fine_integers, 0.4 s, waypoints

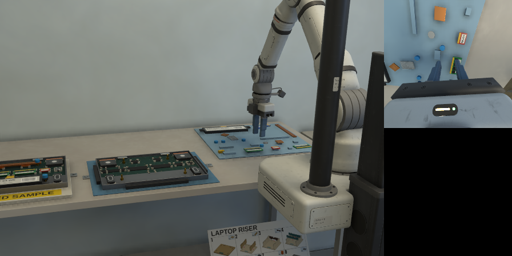R 545 26 894, 0 1 -100, -98 -19 0, 34. Base. Camera -994 756 1430, 91 -28 -30, -28 -96 1
54543,2571,89351,-24212,19872,138,3387,0,0,0

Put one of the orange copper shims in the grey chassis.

57506,-7584,87895,-21720,22648,45,3481,12,0,0
